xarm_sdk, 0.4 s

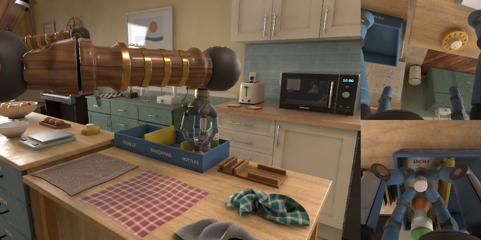R 783 -186 111, -12 -1 -99, 69 71 -9, 36, tips 0 -28 179, 28 0 179, 0 28 179, -28 0 179. L 680 350 269, 25 7 -97, -84 50 -18, 195, tips 0 110 179, 110 0 179, 0 -110 179, -110 0 179. Base. Camera -69 -758 437, 77 60 -23, 62 -79 0
right.set_servo_cartesian([783.2, -185.7, 111.1, -174.8, -4.8, 135.3])
right.set_gripper_position(156)
right.move_thumb(0.0, -27.8, 179.2)
right.move_index(27.7, -0.1, 179.1)
right.move_middle(0.2, 27.6, 178.8)
right.move_ring(-27.7, 0.2, 178.6)
left.set_servo_cartesian([679.6, 349.8, 269.2, -169.2, 10.5, -118.8])
left.set_gripper_position(850)
left.move_thumb(0.0, 109.7, 178.9)
left.move_index(109.7, 0.0, 178.9)
left.move_middle(0.0, -109.8, 178.8)
left.move_ring(-109.8, 0.0, 178.8)
base.move(0.0, 0.0, 0.0)

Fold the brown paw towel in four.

right.set_servo_cartesian([783.6, -185.9, 126.5, -174.8, -4.9, 135.3])
right.set_gripper_position(158)
right.move_thumb(0.0, -27.1, 179.2)
right.move_index(28.0, -0.1, 179.2)
right.move_middle(0.2, 27.9, 178.9)
right.move_ring(-27.1, 0.2, 178.6)
left.set_servo_cartesian([679.7, 349.8, 269.0, -169.3, 10.5, -118.9])
base.move(0.0, -0.1, 0.0)
